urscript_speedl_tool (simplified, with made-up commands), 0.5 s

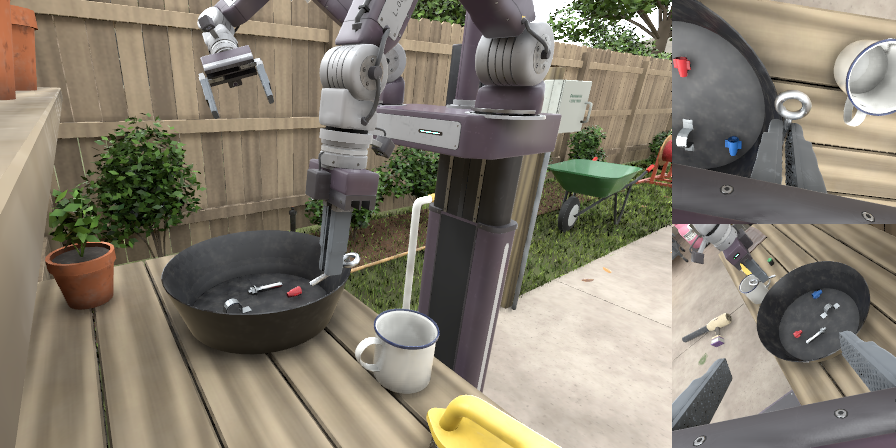R -200 40 850, 36 64 -68, -93 27 -24, 110. L -1 243 495, -9 99 -6, 48 -1 -88, 6. Camera 386, 1 34 94, 100 -3 0

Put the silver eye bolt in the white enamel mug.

right: speedl(in_tool([0.000, 0.000, 0.000, 0.00, 0.00, 0.00]), a=5)
right: rq_move(0)
left: speedl(in_tool([0.098, 0.157, 0.001, 0.04, 0.61, -0.09]), a=5)
left: rq_move(255)
